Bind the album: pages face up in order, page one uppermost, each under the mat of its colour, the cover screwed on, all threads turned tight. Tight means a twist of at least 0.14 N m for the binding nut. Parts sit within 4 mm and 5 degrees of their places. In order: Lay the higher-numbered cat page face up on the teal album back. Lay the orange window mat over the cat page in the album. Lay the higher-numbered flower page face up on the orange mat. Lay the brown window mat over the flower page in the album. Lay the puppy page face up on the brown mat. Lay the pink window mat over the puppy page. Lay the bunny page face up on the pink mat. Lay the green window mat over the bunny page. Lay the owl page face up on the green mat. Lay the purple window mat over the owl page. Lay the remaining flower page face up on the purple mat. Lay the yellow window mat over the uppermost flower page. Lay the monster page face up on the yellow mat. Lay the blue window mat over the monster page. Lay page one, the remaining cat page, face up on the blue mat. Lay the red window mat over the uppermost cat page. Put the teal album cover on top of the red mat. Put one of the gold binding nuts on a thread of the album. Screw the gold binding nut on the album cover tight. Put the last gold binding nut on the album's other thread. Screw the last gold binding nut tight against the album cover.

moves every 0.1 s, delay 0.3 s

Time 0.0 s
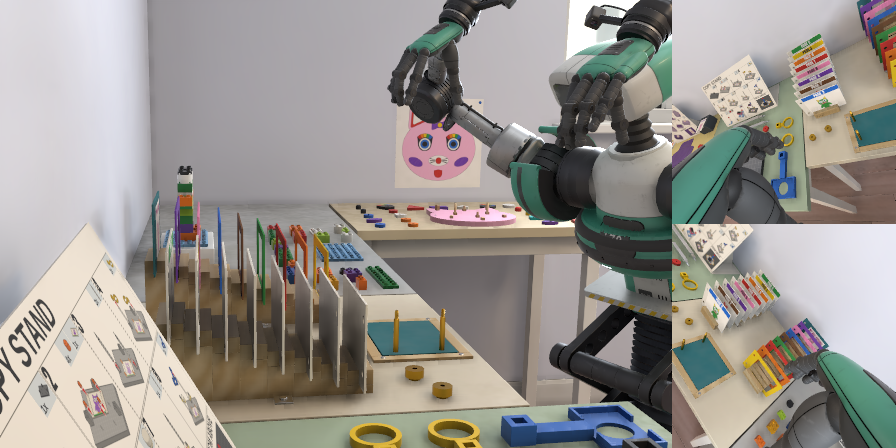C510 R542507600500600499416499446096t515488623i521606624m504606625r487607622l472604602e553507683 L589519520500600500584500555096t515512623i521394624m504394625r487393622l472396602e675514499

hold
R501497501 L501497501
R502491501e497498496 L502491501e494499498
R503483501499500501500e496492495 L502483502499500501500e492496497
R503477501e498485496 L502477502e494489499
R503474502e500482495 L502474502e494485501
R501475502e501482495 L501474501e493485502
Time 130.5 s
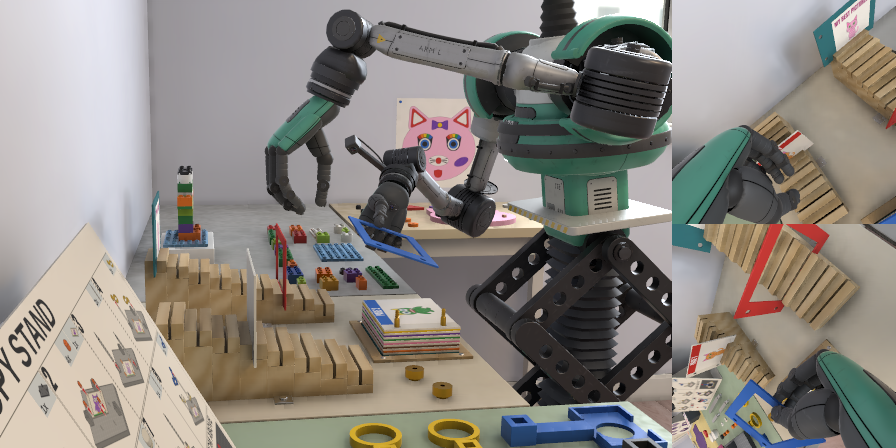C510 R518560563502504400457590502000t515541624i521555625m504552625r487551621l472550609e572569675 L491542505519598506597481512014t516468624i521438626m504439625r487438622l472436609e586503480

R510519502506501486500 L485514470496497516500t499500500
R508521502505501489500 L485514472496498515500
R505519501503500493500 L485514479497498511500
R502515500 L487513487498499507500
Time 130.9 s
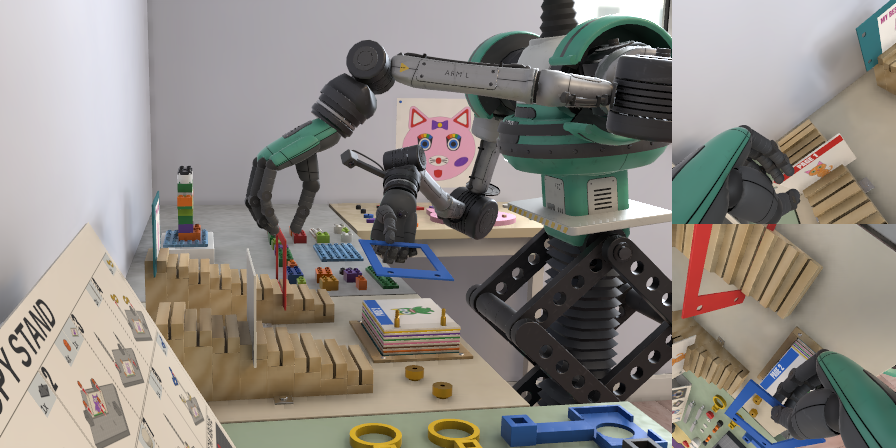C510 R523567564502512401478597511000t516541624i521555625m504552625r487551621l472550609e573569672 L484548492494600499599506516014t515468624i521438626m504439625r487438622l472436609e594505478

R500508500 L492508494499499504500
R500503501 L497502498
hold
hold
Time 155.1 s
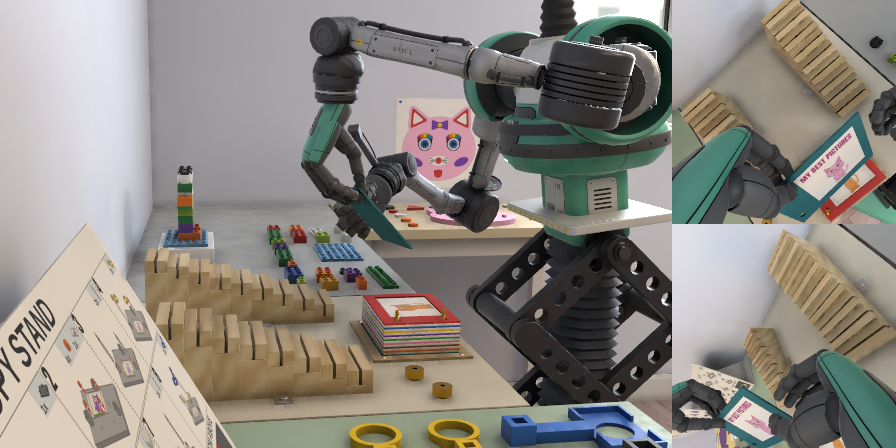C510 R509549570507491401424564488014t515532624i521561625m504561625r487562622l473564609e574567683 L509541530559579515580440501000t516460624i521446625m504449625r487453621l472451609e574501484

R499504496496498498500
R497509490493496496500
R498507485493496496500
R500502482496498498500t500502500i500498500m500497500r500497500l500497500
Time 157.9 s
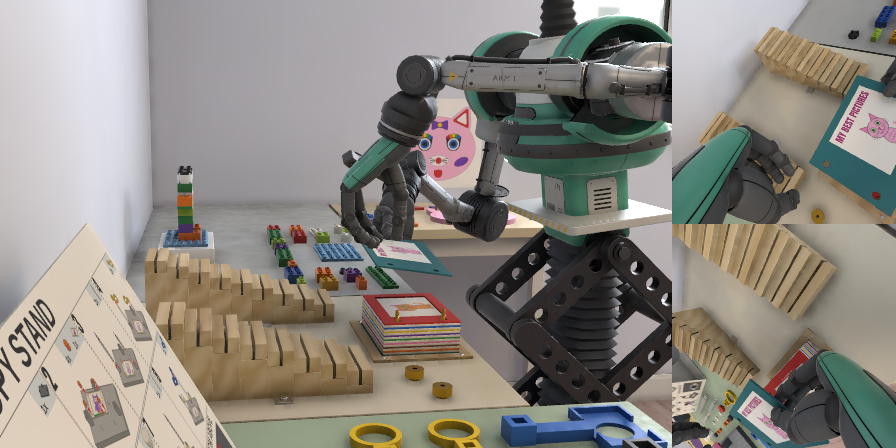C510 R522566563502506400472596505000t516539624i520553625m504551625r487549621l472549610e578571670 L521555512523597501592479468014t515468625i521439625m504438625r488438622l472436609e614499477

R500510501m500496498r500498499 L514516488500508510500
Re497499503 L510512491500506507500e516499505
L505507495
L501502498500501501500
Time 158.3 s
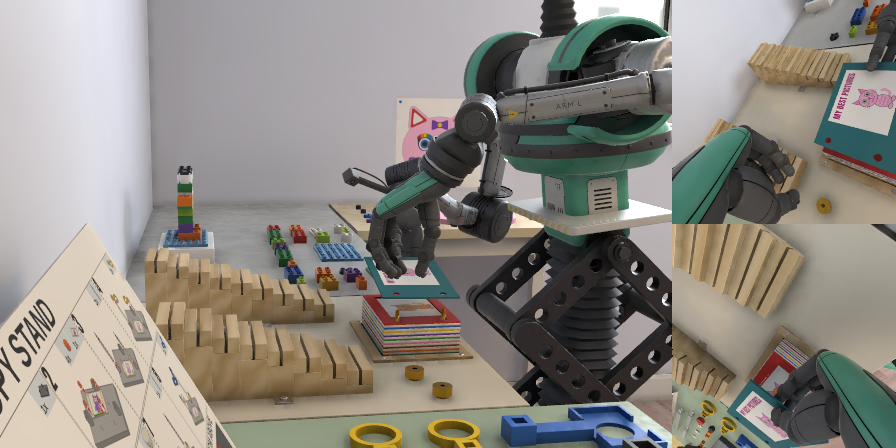C510 R524574564502511401481598510000t515539624i520553625m504551625r487550622l472549610e580571671 L529564505504600499589496454014t515468625i521439625m504438625r488438622l472436609e628494480

hold
hold
hold
hold
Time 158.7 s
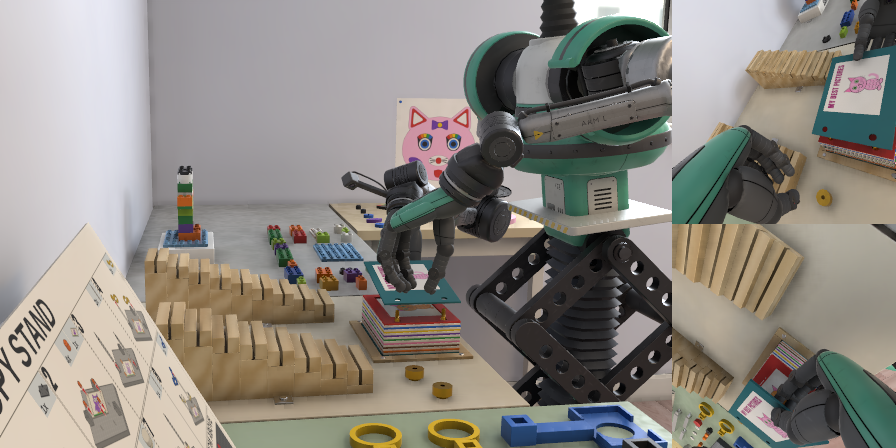C510 R524574564502511401481598510000t515539624i520553625m504551625r487549622l472549610e580571671 L530567503499600499587500450014t515468625i521439625m504438625r488438622l472436609e630495480

Lt500502500i500498501m500499500
Lt499511502i500487503m500493502r500504497l500501499
Lt499526502i501471502m501478503r501518484l504512494
Lt500536500i502466499m502470502r502524463l507524478
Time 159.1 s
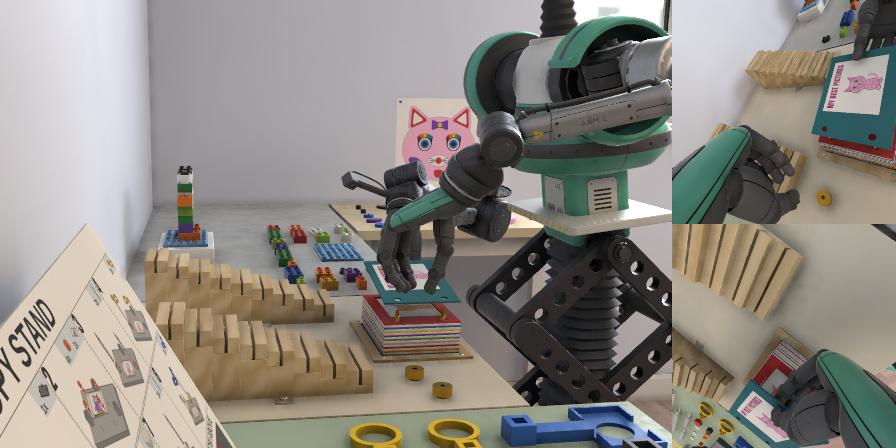C510 R524574564502511401481598510000t515539624i520553625m504551625r487549622l472549610e580571671 L530567503500600499587500450014t515468625i521438626m504438625r488438622l472436609e630495480

Lt501533497i502470496m502469499r502515458l507523460
Lm502476497r501504467l502511460
Lm501486497r500499484
Lr500498493l500499493
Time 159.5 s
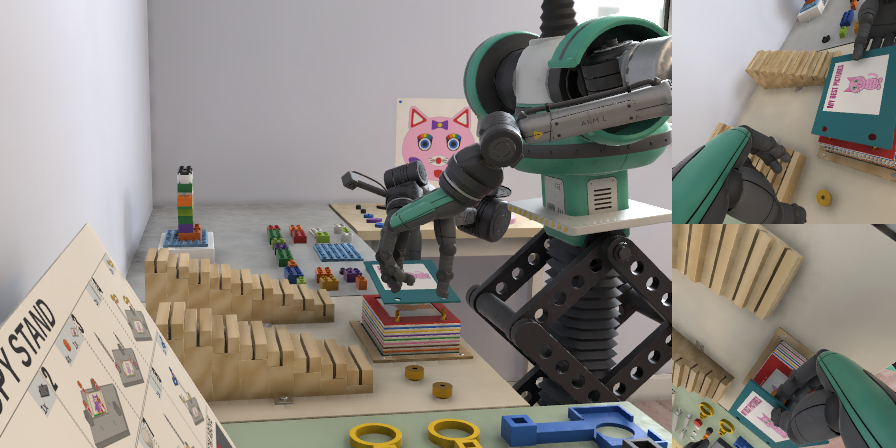C510 R524574564502511401481598510000t515539624i520553625m504551625r487549622l472549610e580571671 L530567503500600499587500450075t515499626i523406627m505413628r490461593l478456594e630495480

Lr500499496l500500498
Lr500499497
hold
Ll500499499
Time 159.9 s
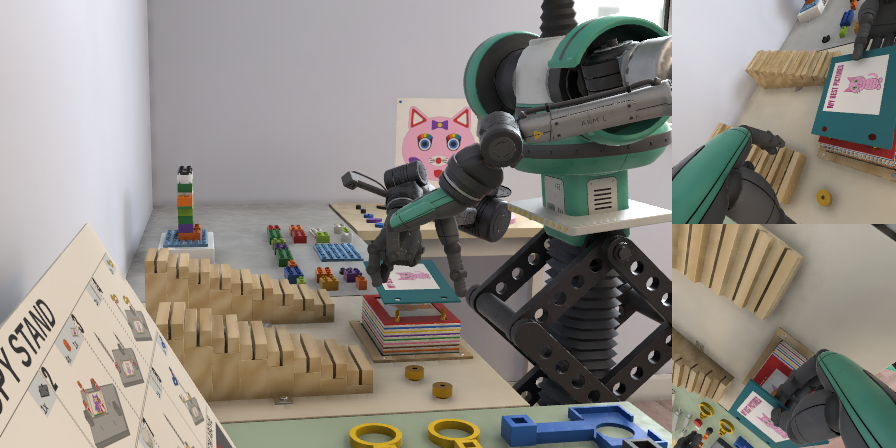C510 R524574564502511401481598510000t515539624i520553625m504551625r487549622l472549610e580571671 L530567503500600499587500450096t515512623i524394624m506394625r490460569l479462562e630495480

R500501499 Lt500491501i500508501m500505500
R500506499499500499500 L500502500t500485501i500513501m500510500
R500508498 L500504500t500485501i500514501m500512500
R500506499501500499500t499515494m501497499r501498499 L500506501t500494500i500505500m500512500
R500502499503500500500 L500507501t500496500i500505500m500505500
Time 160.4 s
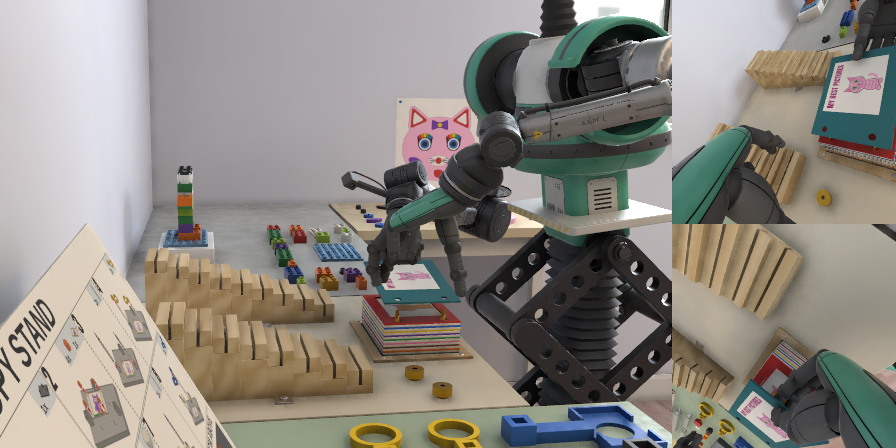C510 R524574564502511401481598510000t515539624i520553625m504551625r487549622l472549610e580571671 L530567503500600499587500450094t515507624i524400625m506397625r490460566l478461560e630495480

R501500499505500501500 L501507500m500505500
R501499499506500501500 L501507499t500494500i500501500m500501500r500500499l500500499
R500498499506500501500 L500505500t500499500i500501500m500502500
R500499499505500501500 L500503500l501500500
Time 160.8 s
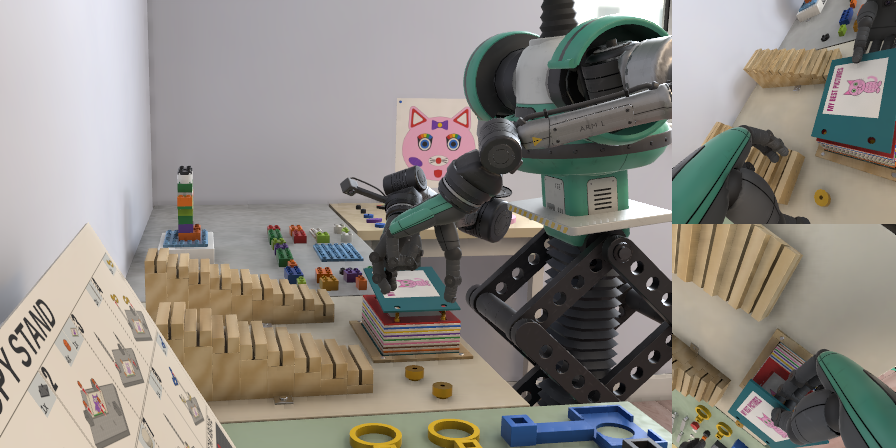C510 R524577563502513401482598513000t515539624i520553625m504552625r487549622l472549610e579571670 L530570504500600499587500450071t515496624i524410625m506409625r490460566l478461560e629495480

L500501500m500501500
Lm500501500r500500501
hold
hold
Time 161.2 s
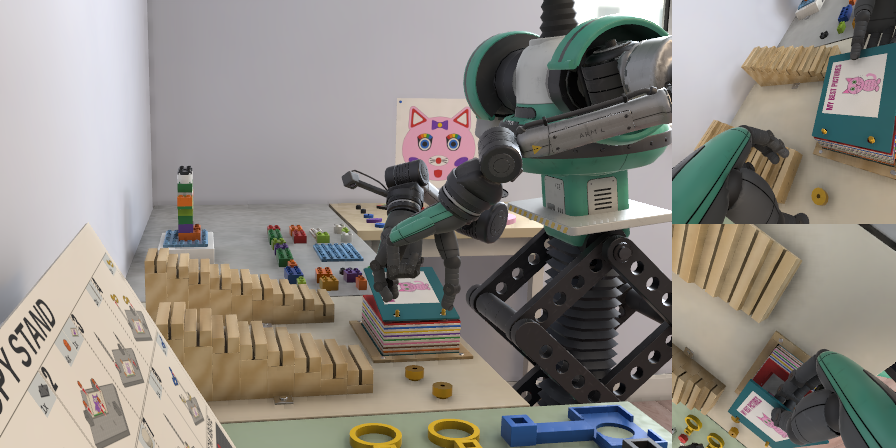C510 R524577563502521402481596520000t515539624i520553625m504552625r488549622l472549610e577571668 L531572503500600499587500450067t515494624i524412625m506411625r490460566l479461559e628495480

R499501501505501497500t500509497i500494498m500498499r500499500 L500503500t500495500i500504500m500504500
R499503503510502494500t500502500i500499500m500499500r500499500 L500506500t500490500i500510500m500510500
R499505503514503492500t500499500i500501500m500501500r500501500l500501500 L500510500t500488500i500512500m500512500
R499505504515503492500t500499500i500501500m500502500r500502500l500502500 L500512500t499489500i500512500m500512500
R498505506510502495500t500498499i500502499m500503499r500503500l500503500 L500513500t500497500i500501500m500501500r500500499
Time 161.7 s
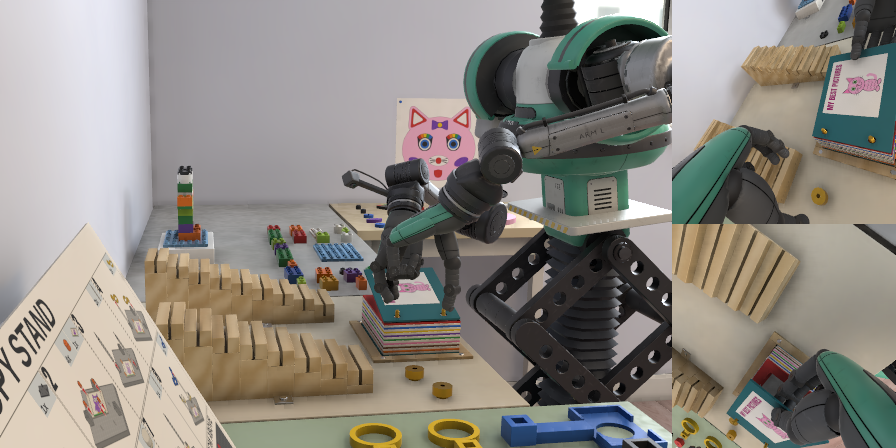C510 R524577563501526403484595525000t515539624i521554626m504552625r487549622l472549610e575571666 L531572504500600499587500450062t516491624i524414625m506414625r490460566l479461560e628495480

R498506509t500498500i500503500m500503500r500503500l500503500 L500513500t500501500i500502500m500501500
R498508512t500497500i500503500m500503500r500503500l500503500 L500513501t500498500i500502500m500503500
R498506514l500503500 L500512501t500495499i500505499m500505499l500500499
R497500516t500497500i500504500m500506500r500508499l500508500 L500513500t500499500i500502500m500502500l499500500
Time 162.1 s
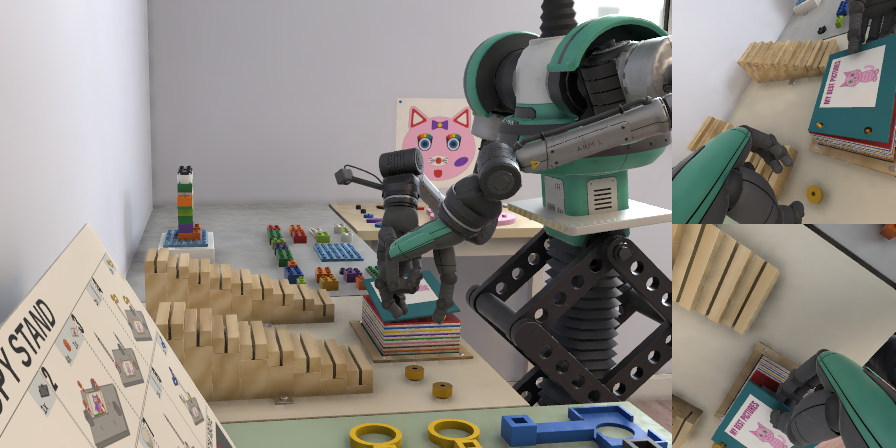C510 R524580565501541409494591541003t515537624i521556625m504554625r487552622l472552610e571570662 L531578503500600499587500450042t515481624i524425626m506424625r490460566l479461560e626496479

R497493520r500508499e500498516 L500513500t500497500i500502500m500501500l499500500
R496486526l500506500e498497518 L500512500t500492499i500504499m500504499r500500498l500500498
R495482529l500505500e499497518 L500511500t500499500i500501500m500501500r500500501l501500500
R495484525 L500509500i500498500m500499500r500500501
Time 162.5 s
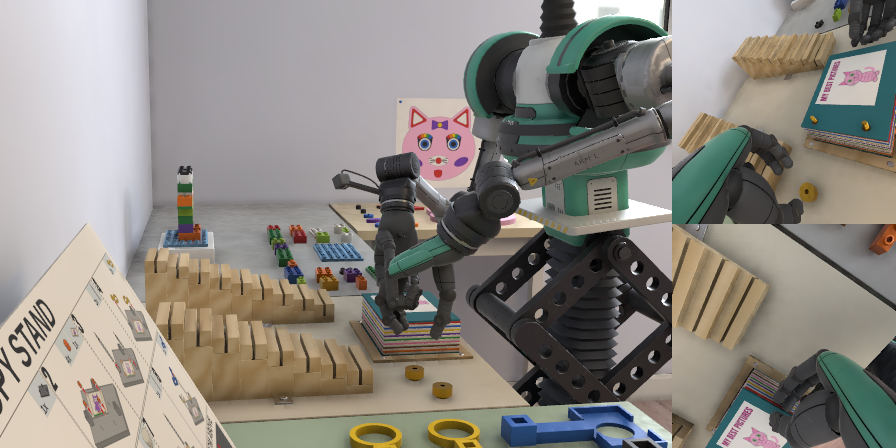C510 R522582572501541409494591541011t515533624i521560625m504559625r487558622l472558610e572570668 L531584503500600499587500450036t515479624i524428625m506428625r490460566l478461559e624497478

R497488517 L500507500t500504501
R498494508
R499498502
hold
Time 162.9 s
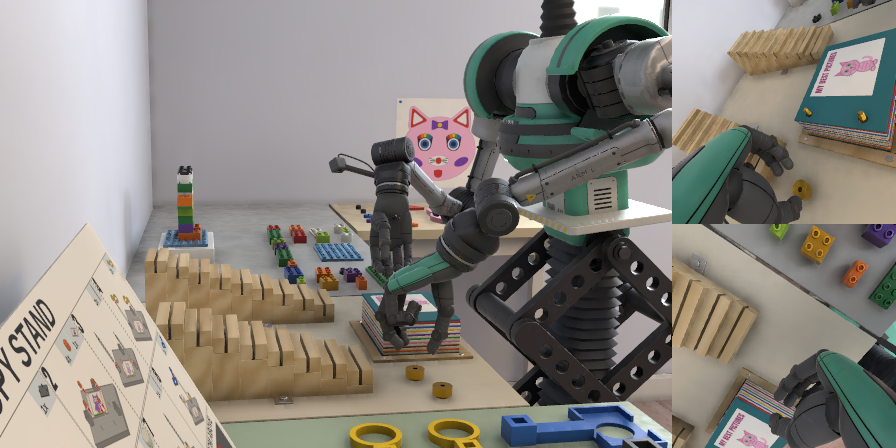C510 R521575583501541409494591541014t515533624i521561625m504562625r487562621l472564610e572569674 L531588504500600499587500450033t515477624i524429625m506429625r490460566l479461559e622498478

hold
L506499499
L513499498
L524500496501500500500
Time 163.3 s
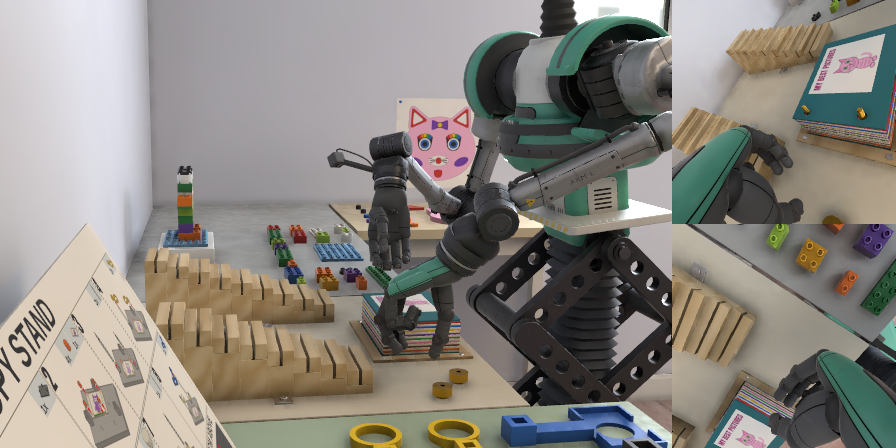C510 R520574584501541409494591541014t515533624i521561625m504562625r487562621l472564610e572569674 L531589503500600499587500450035t515478625i524428625m506428625r490460566l479461559e622498478

L531500495
L528499495
L520499497
L510500498
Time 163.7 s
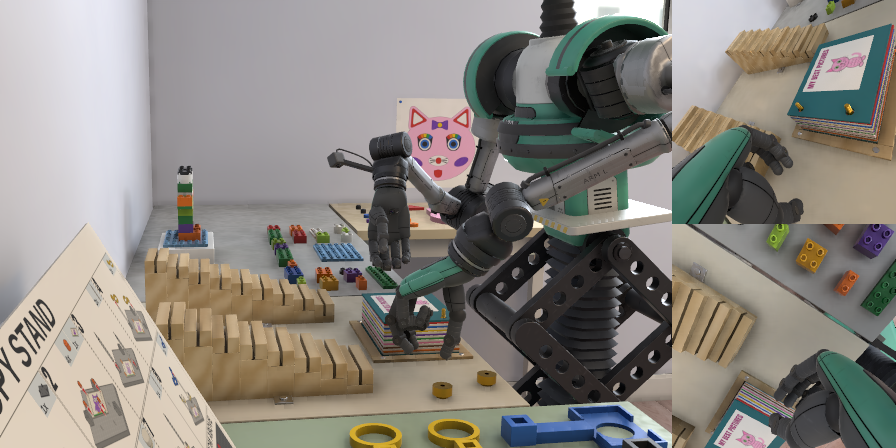C510 R520574584501541409494591541014t515533624i521561625m504562625r487562621l472564610e572569674 L538589502500600499587500450035t515478625i524428625m506428625r490460566l479461559e629495480

hold
hold
hold
L518500497e516497507
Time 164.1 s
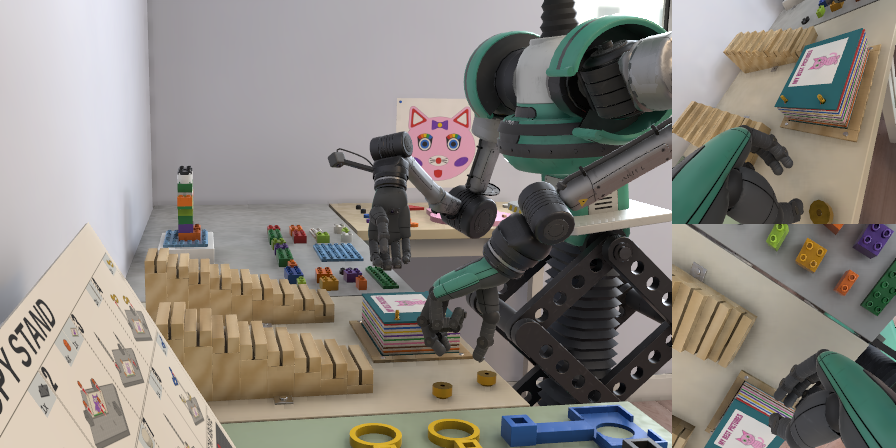C510 R520574584501541409493591541014t515533624i521561625m504562625r487562621l472564610e572569674 L545588501499600499587500450035t515478625i524428625m506428625r490460566l479461559e633493482

L533500495
L525500497
L509500499
hold
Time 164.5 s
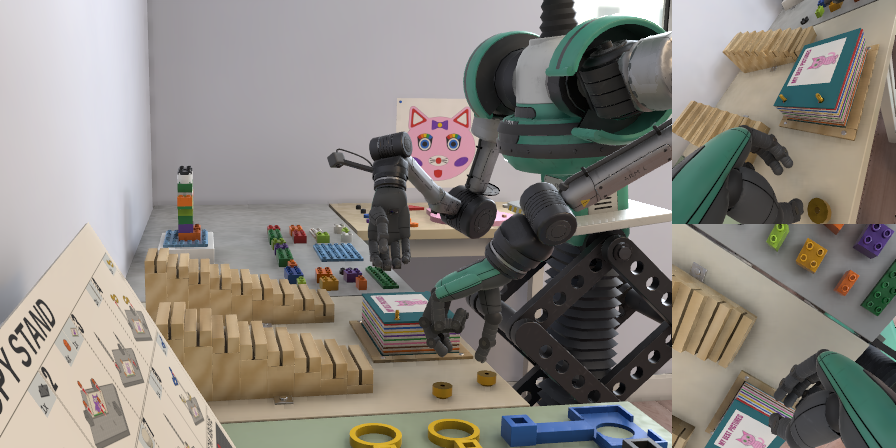C510 R520574584501541409494591541014t515533624i521561625m504562625r487562621l472564610e572569674 L550589500500600499587500450035t515478625i524428625m506428625r490460566l479461559e639491484

hold
hold
hold
L501499500
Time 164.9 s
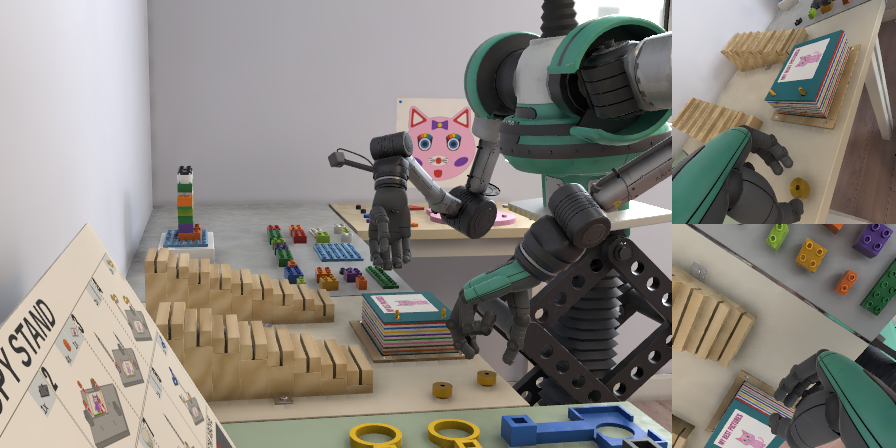C510 R520574584501541409494591541014t515533624i521561625m504562625r487562621l472564610e572569674 L554589499500600499587500450035t515478625i524428625m506428625r490460566l479461559e641491485

hold
hold
R501496492 L500505500
R503494481499500500500 L501511500
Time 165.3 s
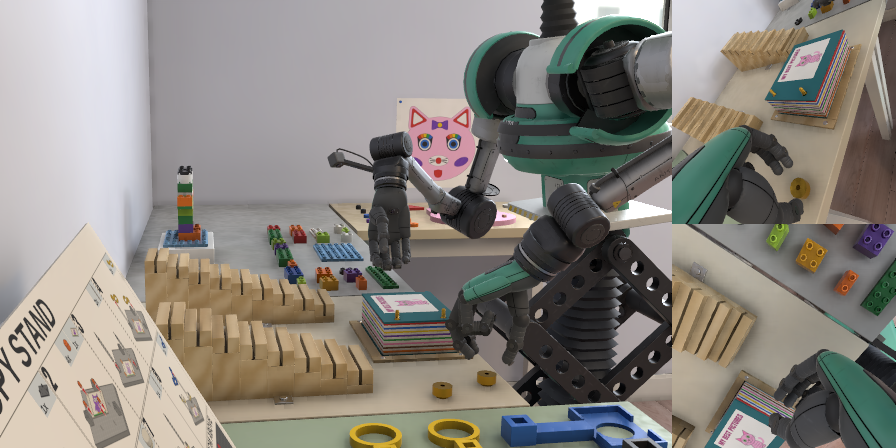C510 R520574584501541409493591541014t515533624i521561625m504562625r487562621l472564610e572569674 L555588499500600499587500450035t515478625i524428625m506428625r490460566l479461559e641490485

R504495468498500500500e491501480 L500515500
R506498459497500499500e483497481 L500515500t500496500i500502501m500502501
R507500455497500499500e483497478 L500512500t500490500i500507501m500508501
R506501456497500500500e490499473 L500509500t500489500i500512500m500512500
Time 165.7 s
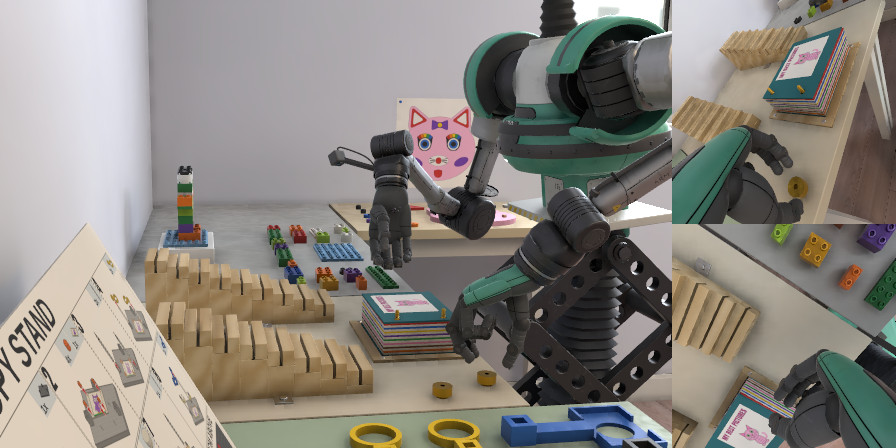C510 R521573579501540408494592540014t515533624i521561625m504562625r487562621l472564610e569569668 L555592499500600500587500450035t515478625i524428625m506428625r490460566l479461559e639492484

R505502461497500500500e496499473 Lt500494499i500504499m500503499
R505503468e498499478 Lt501486496i499506498m500505497r500500498l500500498
R503506480 Lt502476491i498509496m500509495r500500497
R502508492499500500500 Lt503473489i498513495m499513494r500500497l501500497
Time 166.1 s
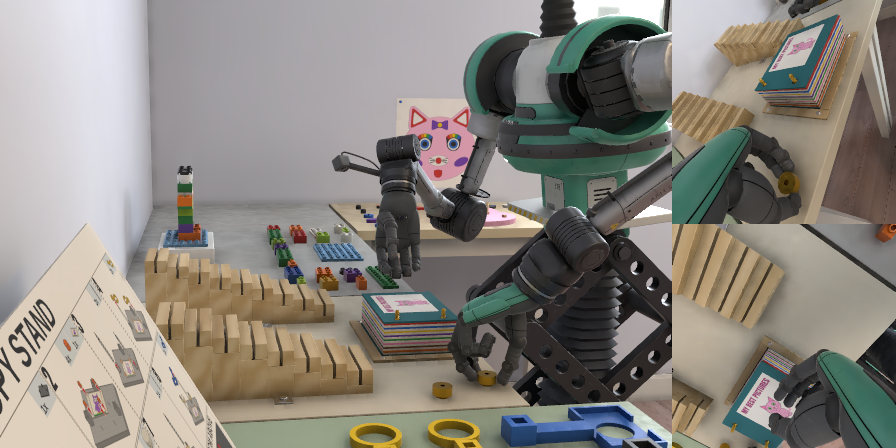C510 R523573559501536407494593536014t515533624i521561625m504562625r487562621l472564610e564568658 L554596499500600500587500450020t515470625i524436626m506436626r490460566l479461559e637493483

R500508499 Li498514496r500500497
R500507501 L500498501i498514496m500513495r500500497l501499497
R500505501 L500491500t501482494i498511497m501510497r500500497
R500504500 L500482500r500500497l500500498
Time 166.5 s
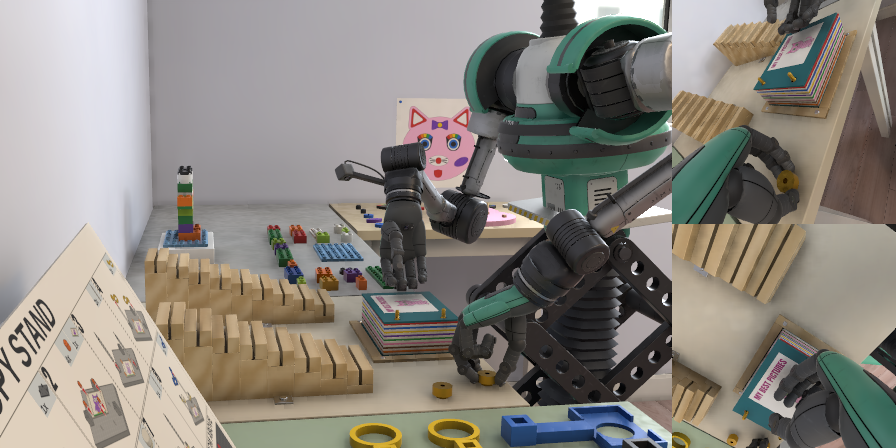C510 R525575552502534406494594534014t515533624i521561625m504562625r487562621l472564610e565569655 L555597499500600500587500450016t516467624i524435625m506435624r490460563l479461557e637493483

R500504500 L500468501r500499497l500500498
Rm499504501 L498457502t501481493l500500498
L489459511t501479492m499511495r500499498l500499498
Rm499506501 L478468521t502476491i498513496m499512495
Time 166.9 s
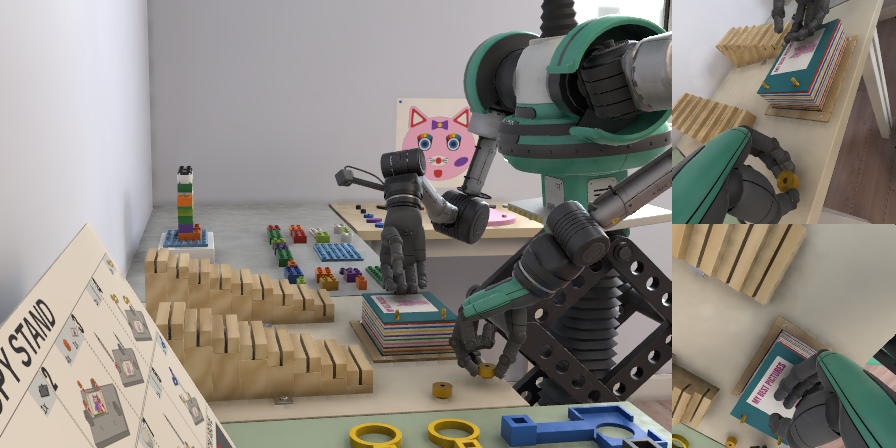C510 R524577552502535406494594534012t515533624i521561625m504558625r487562621l472564610e565569655 L555591499500600500587500450017t516467624i524436625m506435625r490460559l479460554e641490485

Rm500507501 L470482529t502474489i498514495m499514494r499499499l500499499
L465493533t503473488i497515495m500514494r499499499l500499499
Rm500508502 L463498535
Rm500508502 L464499534r500499499
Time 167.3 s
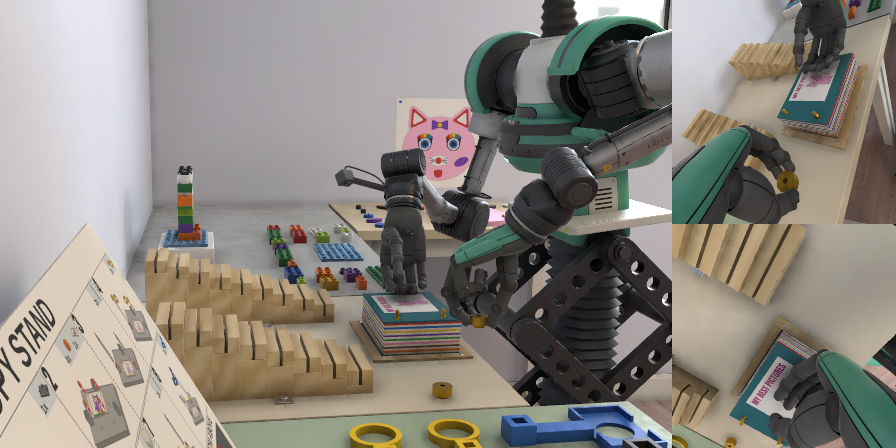C510 R524577552502535406494594535012t515533624i521561625m504558624r487562621l472564610e565569655 L548575506500600499587500450016t516467624i524436625m505436625r490459557l479459552e639487485

Rm500509502 L468500531
L472501527
Rm500509502 L482505518
L491508508t501477491i498514495m500512495r500499500
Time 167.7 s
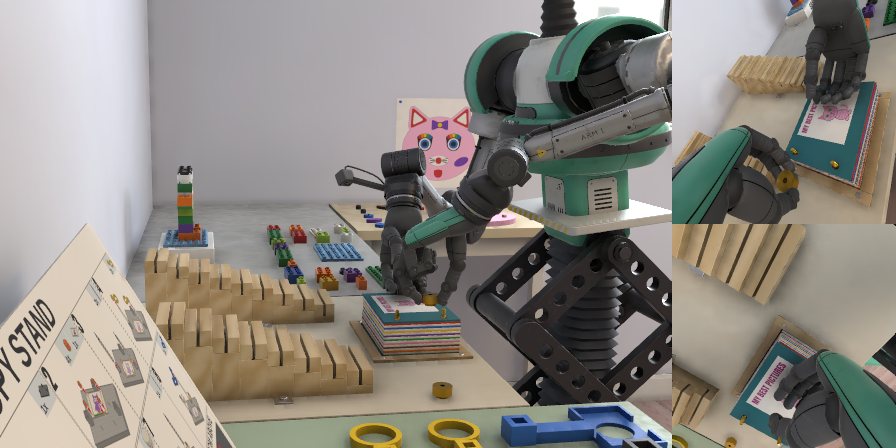C510 R525577552502535406494594535013t515533624i521561625m504559625r487562621l472564610e565569655 L533575520500600500587500450016t516466623i524436625m505436625r490458556l478458551e623495478

L497507502t500480493i498512496m500511496
Rm499509501 Lt500482493i499511496m501510496
L500500500
Li498510497
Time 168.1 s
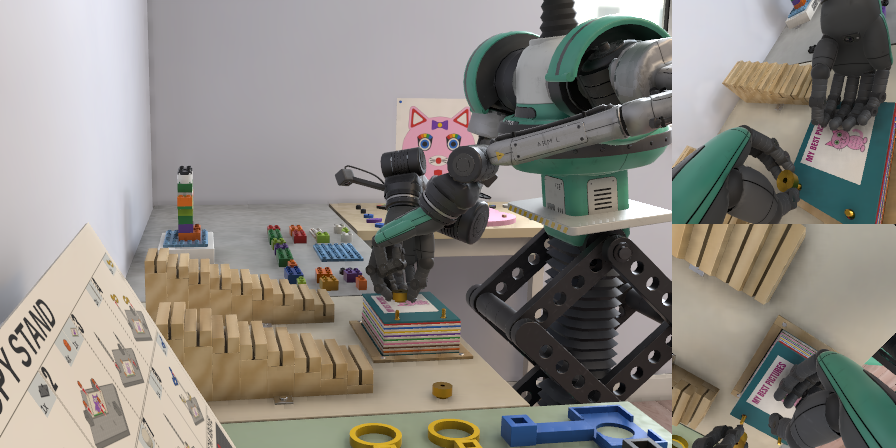C510 R525577552502535406494594535014t515533624i521561625m504561625r487562621l472564610e565569655 L526577527500600500587500450016t516466624i524436625m505436625r490457556l478458551e616500477

hold
hold
L499500500
L498500499
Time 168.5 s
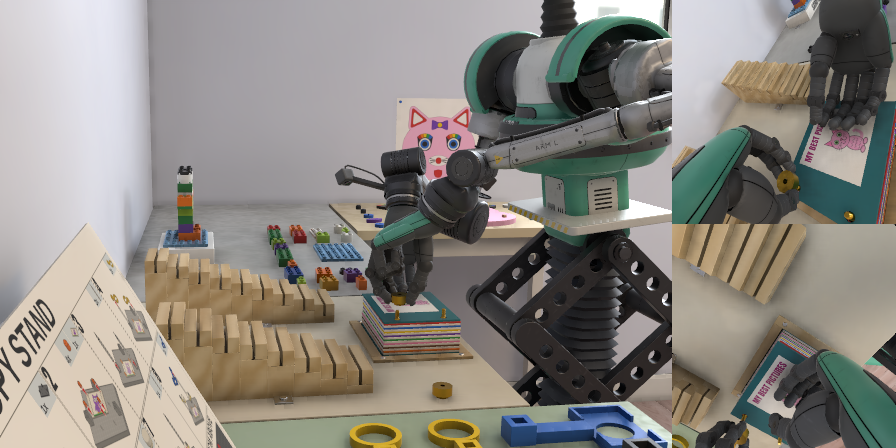C510 R524576552502535406494594535014t515533624i521561625m504561625r487562621l472564610e565569655 L526578527499600500587500450017t515467624i524436625m506436625r490457556l478458551e616500477

Rm500509502
hold
hold
L499501500
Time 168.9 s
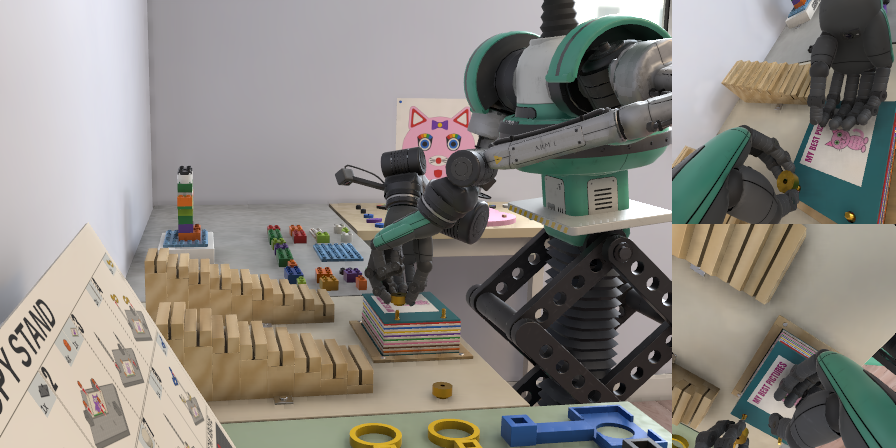C510 R524576552502535406494594535014t515533624i521561625m504561625r487562621l472564610e565569655 L526578527499600500587500450017t515467624i524436625m506436625r490457556l478458551e616500477

L499503499501500501500
Rm500508501 L499504498
L499504498
L499503500
L499504500
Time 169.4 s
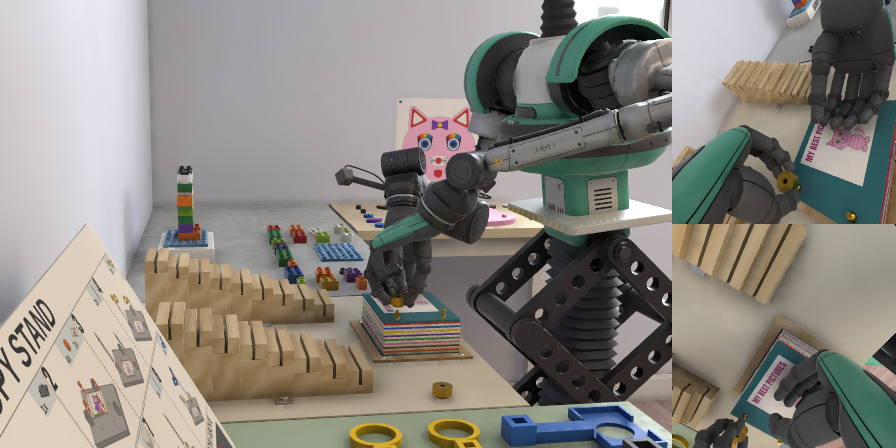C510 R525576552502535406494594535014t515532624i521561625m504562626r487562621l472564610e565569655 L526579526499600501587502450017t515467624i524436625m506436625r490457556l478458551e616500477

L500504500
L500504500
L500504500
L499503500
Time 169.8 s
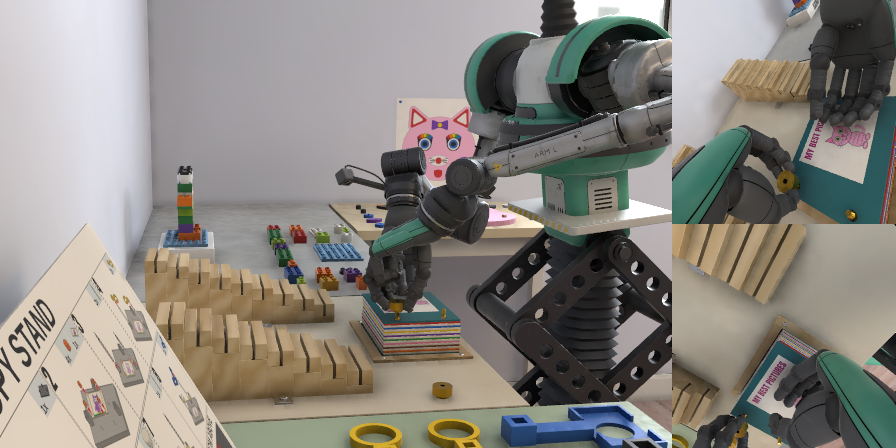C510 R525576552502535406494594535014t515532624i521561625m504562625r487562621l472564610e565569655 L526580526498600501587502450017t515467624i524436625m506436625r490457556l478458551e615501477

Lt501479493i498511497
Rm499508501 Lt501478492i498512496m499511495
hold
hold
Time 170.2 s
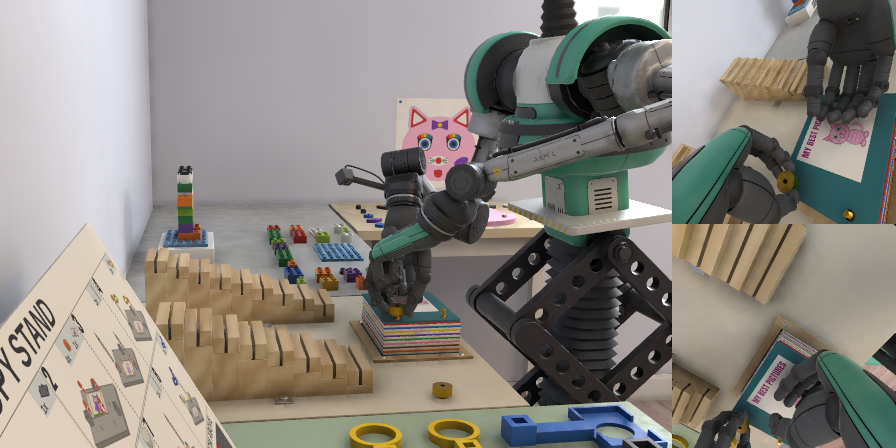C510 R525576552502535406494594535014t515532624i521561625m504562625r487562621l472564610e565569655 L526582526499600501587502450016t515467624i524436625m506436625r490457556l478458551e615501477

L499501499500513500500t501481494i498510497m500509497
L499501499499526500500t502478492i498511496m500510496
L499500500500531500500
L499500500500537500500t501476490i497513495m500512495
L499500500500545500500t502473488i497514495m500513494
L498500501500550500500t501475490i498513496m500512495e464515502
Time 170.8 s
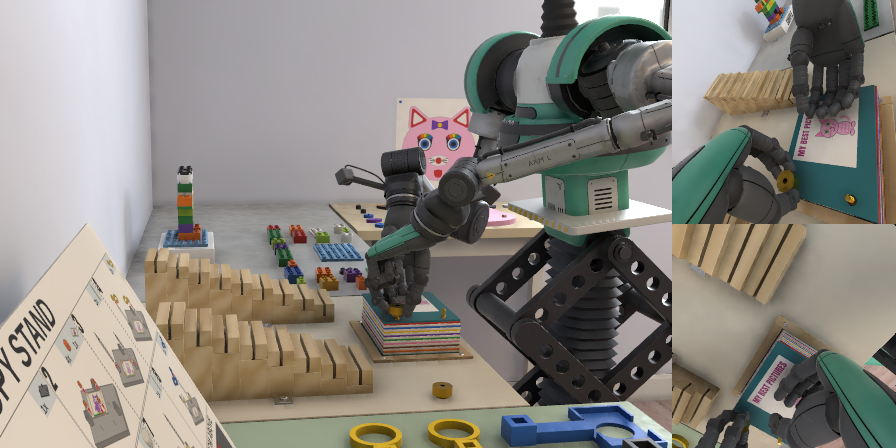C510 R524576552502535406494594535014t515532624i521561625m504562625r487562621l472564610e565569655 L526582526499600500568501427016t516467624i524436625m505436625r490457556l478458551e612503477

L498499501500552500500t502473488i498514495m500513494
L499499501500553500500
Rm500507502 L499500502500553500500
L499499502499552500500e454512515
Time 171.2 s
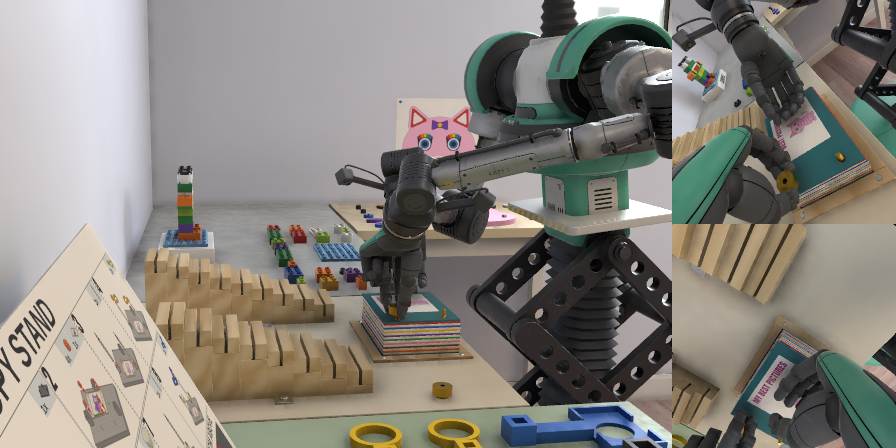C510 R524576552502535406494594535014t515532624i521561625m504562625r487562621l472564610e565569655 L525582526500600501505501400016t515467624i524437625m505436624r490457556l478458551e598509478

L500499502499552499500
L500499502499553499500
L500500502498553500500e466503517
L501500502498553500500
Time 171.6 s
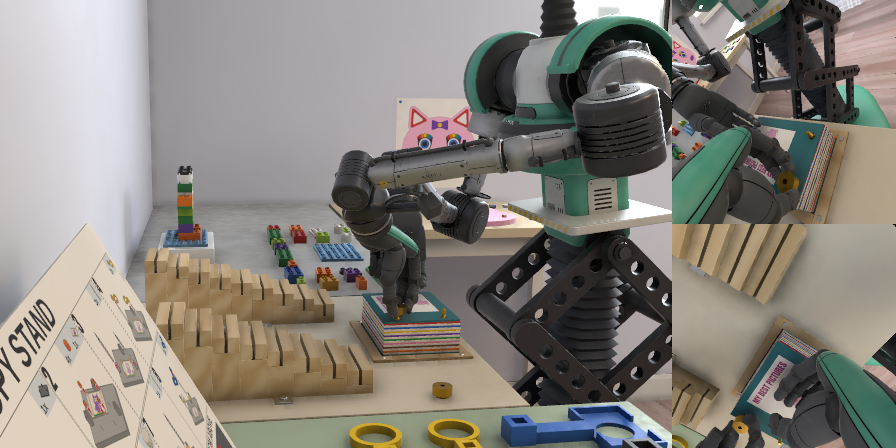C510 R524576552502535406494593535015t515532624i521561625m504563626r487562621l472564610e565568655 L525582526501600502434502425016t515467624i524437625m505437624r490457556l478458551e580515484

L501499502498553500500e473490514
L501499502499552500500e475476511
Rm500506500 L501500501499552500500t500472489i497512496m501510496e478469510
L502499500499537500500t499486496i499506498m501505498e487475506
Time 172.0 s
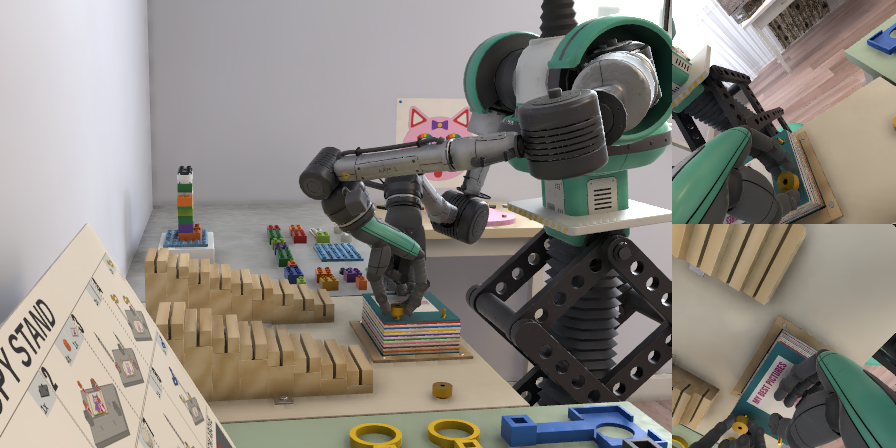C510 R524577552502535406494594535014t515532624i521561625m504562626r487562621l472564610e565569655 L525582527502600500400502494015t516468624i524437624m505438624r490457556l478458551e567514490

L502497498500514501500t500501500i500501500m499500500
L501497498500487502500i500499500m499499500
L501498498500464502500t500500499i500498500m500498500
Rm500508502 L501500498500452501500t500500499i500497500m500498500e513503491
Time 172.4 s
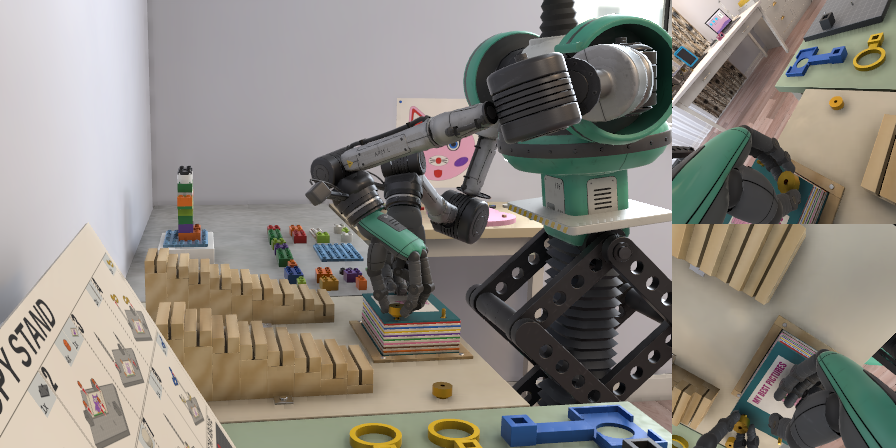C510 R524576552502535406494594535014t515532624i521561625m504561625r487562621l472564610e565568655 L525582527501600500410501543018t516470624i524437625m505437624r490457556l478458551e562505493

L500501498500449500500t501501500i500497500m500497500
L500500499500448500500t501504500i500496500m500496500r500500503l501502502
L501501499501448501500t500504500m501496500r500502506l501502505e527501484
L501501499501448501500t499503500r500501503l501502505
